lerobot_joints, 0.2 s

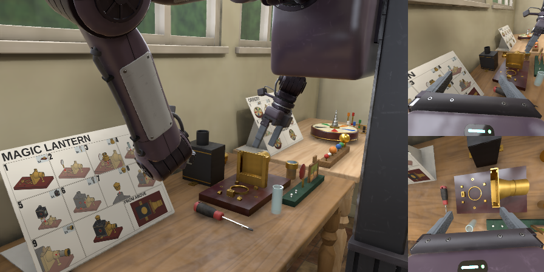R joints 37 88 -85 138 -29 -36 -66, 289 -231 997, 30 18 -94, 2 -98 -18, 110. L joints 49 76 -121 116 39 19 -147, 369 148 1053, 59 -78 -19, -80 -54 -26, 110. Torso joints 921. Base. Camera -179 750 1292, 57 -78 -25, -81 -59 2
{"right_j1.pos": 36.6, "right_j2.pos": 87.5, "right_j3.pos": -85.2, "right_j4.pos": 137.7, "right_j5.pos": -28.7, "right_j6.pos": -35.6, "right_j7.pos": -66.2, "right_grip.pos": 100, "left_j1.pos": 49.2, "left_j2.pos": 75.7, "left_j3.pos": -121.2, "left_j4.pos": 115.8, "left_j5.pos": 39.0, "left_j6.pos": 19.2, "left_j7.pos": -147.4, "left_grip.pos": 100, "t1.pos": 921.3, "forward.pos": 0.0, "left.pos": 0.0, "turn_left.pos": 0.0}

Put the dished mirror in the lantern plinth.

{"right_j1.pos": 39.0, "right_j2.pos": 85.2, "right_j3.pos": -82.8, "right_j4.pos": 137.2, "right_j5.pos": -39.8, "right_j6.pos": -39.7, "right_j7.pos": -59.4, "right_grip.pos": 100, "left_j1.pos": 49.2, "left_j2.pos": 75.7, "left_j3.pos": -121.2, "left_j4.pos": 115.8, "left_j5.pos": 39.0, "left_j6.pos": 19.3, "left_j7.pos": -147.4, "left_grip.pos": 100, "t1.pos": 921.3, "forward.pos": -0.1, "left.pos": -0.1, "turn_left.pos": 0.0}
